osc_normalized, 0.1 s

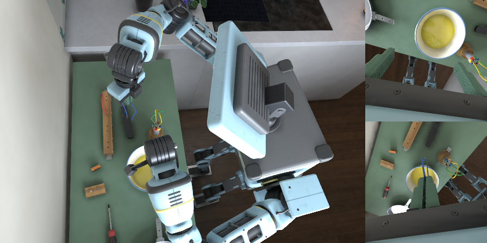R 484 -165 1232, 2 0 -100, -77 -64 -2, 2. L 429 57 1141, 0 0 -100, 0 -100 0, 110. Base. Camera 503 243 1987, -22 -36 -91, -96 22 14

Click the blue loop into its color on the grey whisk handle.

[-0.133, -0.009, 0.061, 0.001, 0.000, 0.102, 1.00, 0.000, 0.000, 0.000, 0.000, 0.000, 0.000, -1.00, 0.000, 0.000, 0.000]
